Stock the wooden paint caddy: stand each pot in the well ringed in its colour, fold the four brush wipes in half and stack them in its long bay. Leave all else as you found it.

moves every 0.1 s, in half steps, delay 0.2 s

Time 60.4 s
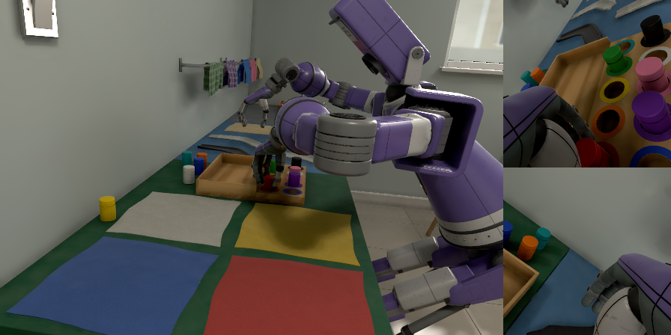C517 R507562579500600500401500513050t515514624i521579626m504579625r488580622e594536613 L520585488500600500547500412033t515477624i521428625m504430625r488434622e541535392

hold
hold
hold
hold
L500486500
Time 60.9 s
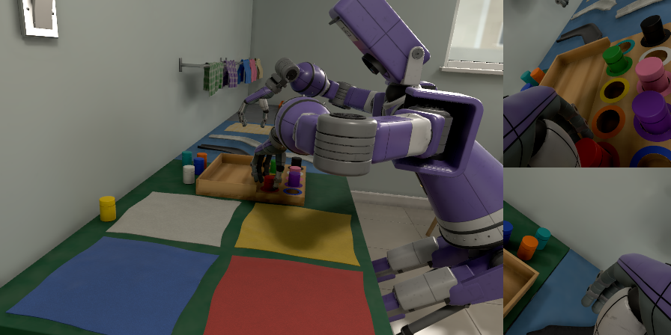C517 R507562579500600500401500513050t515514624i521579626m504579625r488580622e594536613 L519585488500600500547500412042t515482624i521424625m504424625r488423622e541535392

L500470500
L500448500
L498438502
L481440508500494500500
L460450516500486500500e481472526
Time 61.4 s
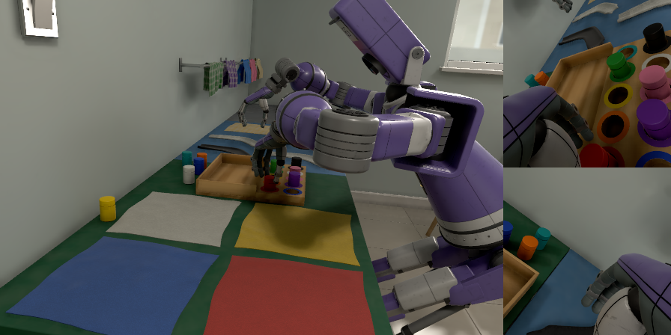C517 R507562579500600500401500513050t515514624i521579626m504579625r488580622e594536613 L519580488500600500547500412042t515482624i521424625m504424625r488423622e541533392

L435472525500478500500e471478539
L418490531498472500500e464484546
L405500535500468500500
L403504535500466500500
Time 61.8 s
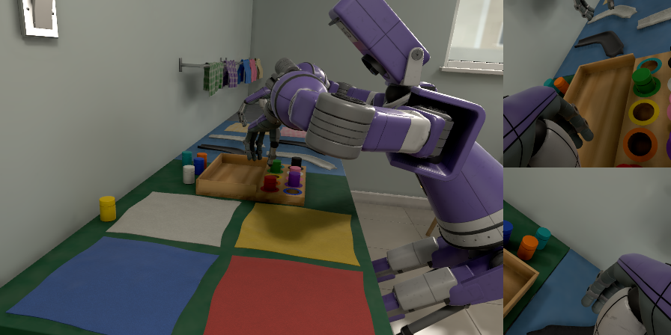C517 R507562579500600500401500513050t515514624i521579626m504579625r488580622e593536613 L512570491500600500555500416042t515482624i521424625m504424625r488423622e538528396

L405504535500468502500
L403502537500468502500e466494565
L403502535500468502500e470490567
L403502535500466502500
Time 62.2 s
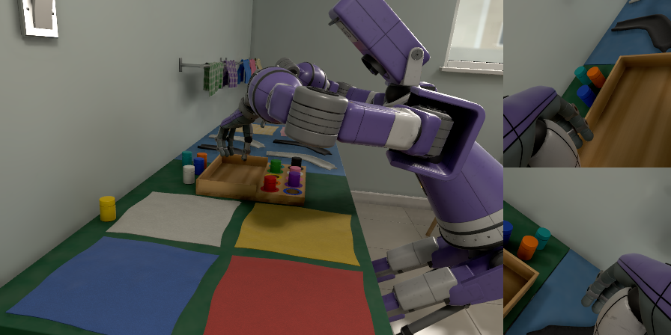C517 R507562579500600500401500513050t515514624i521579626m504579625r488580622e593536613 L493570498501600500572499431042t515482624i521424625m504424625r488423622e530527408

L410504532500468502500
L416504531500472502500
L426504528502474502500
L439510523500478502500
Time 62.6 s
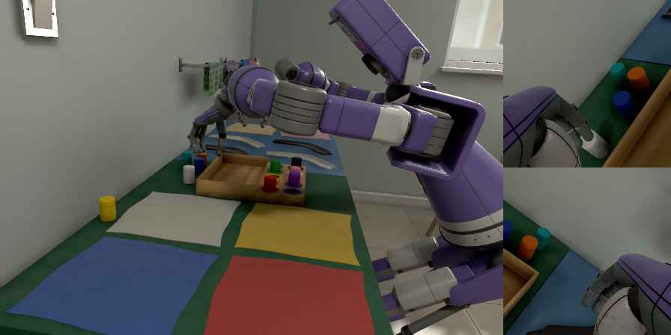C517 R507562579500600500401500513050t515514624i521579626m504579625r488580622e594536613 L474570505501600500586499449042t515482624i521424625m504424625r488423622e524525423

L458520515500486502500
L477532509e495510522
L492536503500498502500
L498530500
